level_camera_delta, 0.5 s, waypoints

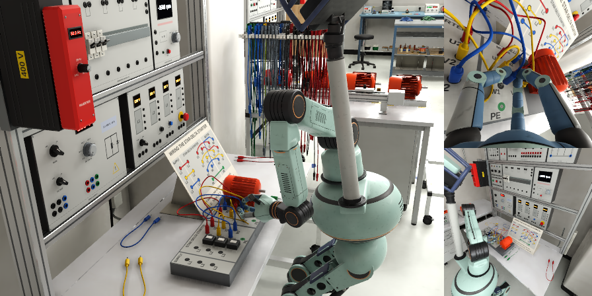R 55 781 1443, -67 26 70, 66 -24 72, 5, tips 0 -21 146, 6 0 147, -5 2 148. Base. Camera 881, -1 36 93, 100 3 0

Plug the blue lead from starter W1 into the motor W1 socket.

R499508504500500500507t500512495i481492487m520489486 B500500500
